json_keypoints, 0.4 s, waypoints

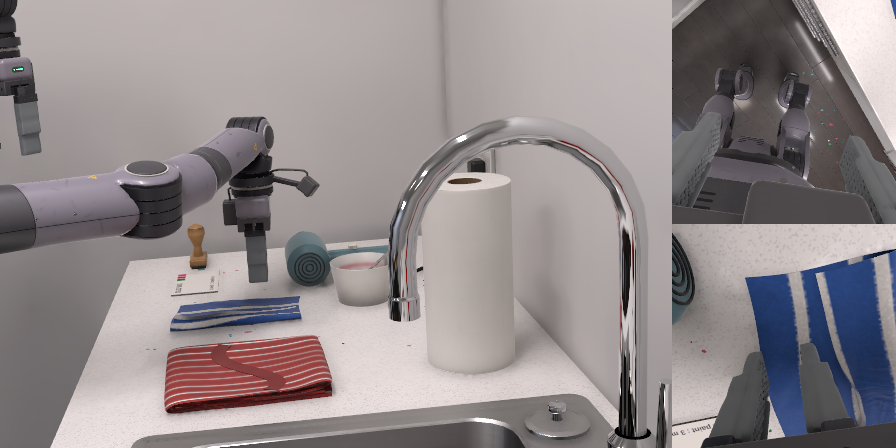R 590 -284 52, -3 -1 -100, -73 -68 3, 26. L 338 -54 281, 0 0 -100, 0 -100 0, 94. Camera -432 -1323 465, 74 63 -23, 64 -77 -7
{"right": {"points": [593.5, -283.0, 172.0, 606.6, -268.6, 51.4, 572.8, -300.3, 52.8]}, "left": {"points": [337.5, -53.6, 400.8, 337.7, -110.7, 280.9, 337.5, 3.3, 280.8]}}

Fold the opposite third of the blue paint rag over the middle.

{"right": {"points": [608.3, -289.2, 175.1, 624.8, -273.7, 55.0, 591.0, -305.4, 55.2]}, "left": {"points": [337.6, -53.4, 400.8, 337.7, -110.5, 280.9, 337.5, 3.5, 280.7]}}
